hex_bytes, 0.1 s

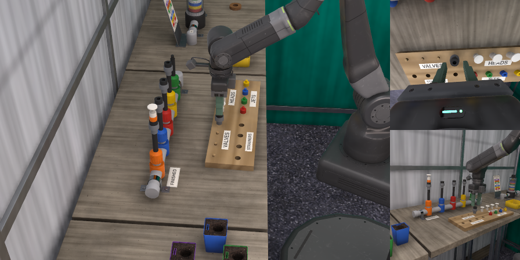R 63 978 1342, 0 100 0, 10 0 99, 40. Base. Camera 1063, -1 62 78, 100 1 0

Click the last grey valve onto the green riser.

803805876800800800A34800800800
